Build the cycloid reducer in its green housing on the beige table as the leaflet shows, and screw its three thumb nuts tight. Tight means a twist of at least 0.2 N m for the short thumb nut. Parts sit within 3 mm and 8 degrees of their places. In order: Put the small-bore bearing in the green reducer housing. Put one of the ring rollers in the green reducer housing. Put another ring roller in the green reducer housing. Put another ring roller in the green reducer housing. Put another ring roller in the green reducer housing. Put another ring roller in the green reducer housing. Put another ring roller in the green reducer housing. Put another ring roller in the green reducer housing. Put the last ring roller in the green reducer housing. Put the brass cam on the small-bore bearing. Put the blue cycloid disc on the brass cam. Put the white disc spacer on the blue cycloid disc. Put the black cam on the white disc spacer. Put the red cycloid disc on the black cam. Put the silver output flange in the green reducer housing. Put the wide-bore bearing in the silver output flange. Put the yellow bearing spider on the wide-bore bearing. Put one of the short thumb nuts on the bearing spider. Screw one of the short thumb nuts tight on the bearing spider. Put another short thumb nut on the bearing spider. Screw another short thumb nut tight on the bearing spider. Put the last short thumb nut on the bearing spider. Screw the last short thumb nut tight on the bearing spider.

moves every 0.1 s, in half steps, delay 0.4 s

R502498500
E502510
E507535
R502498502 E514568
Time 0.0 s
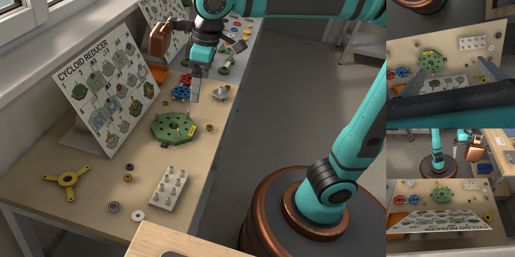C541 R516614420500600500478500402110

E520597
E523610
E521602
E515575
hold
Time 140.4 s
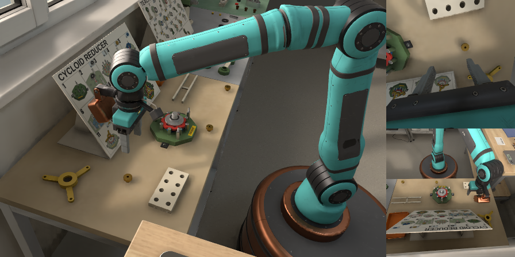C541 R470659410500600501474501403068

R384552467500486502500
R395554478
R416554488498494502500
R441548495
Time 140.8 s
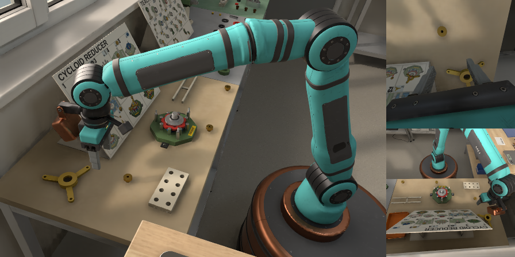C541 R451665399501600500486500401068

R464536499
R484520499
hold
R500500502500500500500
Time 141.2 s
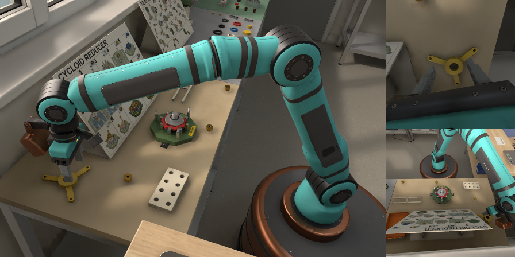C541 R433674395500600501493501400068

hold
hold
R502508502
R504518502
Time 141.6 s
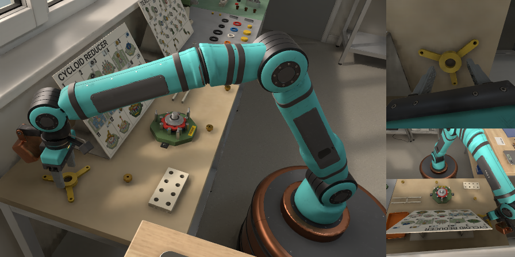C541 R429679394500600500493500400068

R502526502
R502522502
R502514502
hold
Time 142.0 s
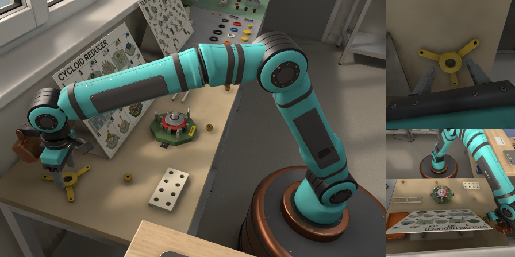C541 R429680394500600500493500400068

hold
R502496500500498500460
R502496500500498500460
R502496500500500500460
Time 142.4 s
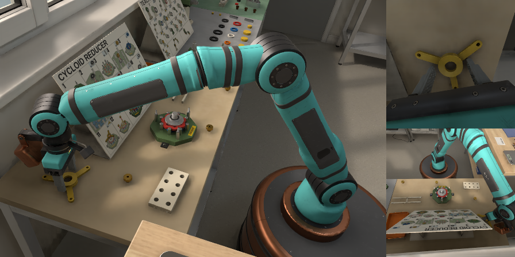C541 R429684395500600500493500400068

R502496502500500500490
R502496502500500500490
R502496502500500500490
hold
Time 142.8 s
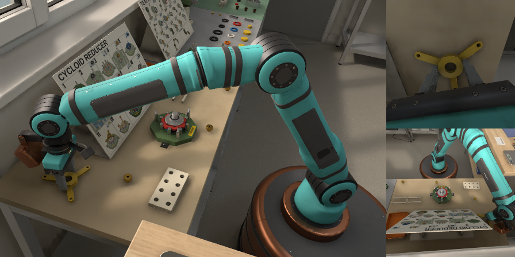C541 R429684394500600500494500400051

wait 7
R516482503
R534470504500496500500
R569456510500486500500
R601450518500474500500
R629448531500454500500
R646448546500436500500
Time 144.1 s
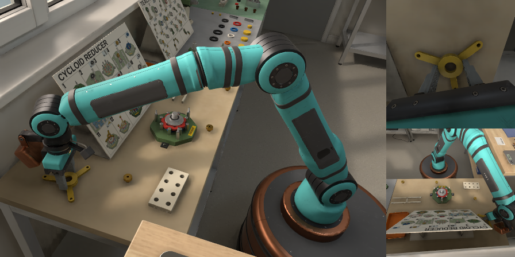C541 R429684395500600500494500400051

R651450559500416500500
R649454572500400500500
R642456586501388498500
R636458598499380497500
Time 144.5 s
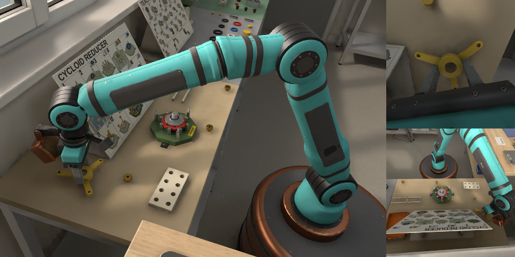C541 R443677397500600501506501400051

R627460609499376497500
R619462619499376499500
R608464629500382500500
R598468639502390499500
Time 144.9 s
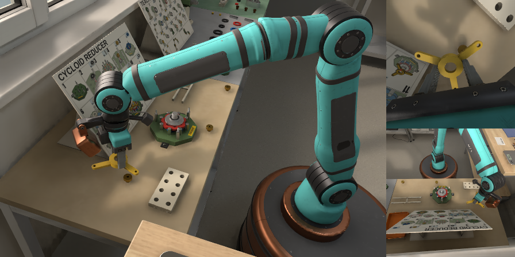C541 R463671405499600500548501412051

R585474645502404499500
R571480647502418500500
R554490635502440498500
R538496620502460498500
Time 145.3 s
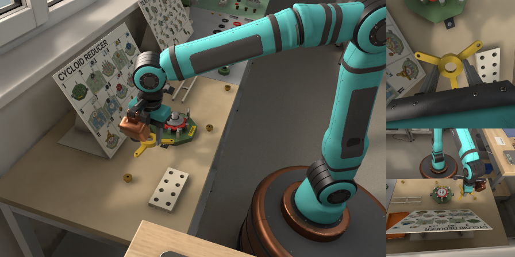C541 R486665425499600499595500470051

R525508592502478498500
R515514565502488500500
R508512538
hold
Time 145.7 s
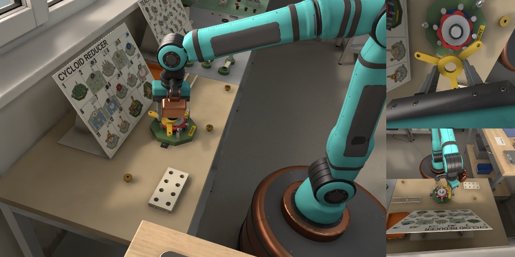C541 R498661448499600499598501519051

R500500506500500500500
hold
hold
hold
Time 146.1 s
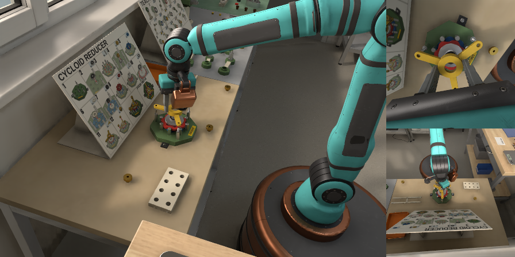C541 R501663460500600500596500529051

hold
hold
hold
R501498498
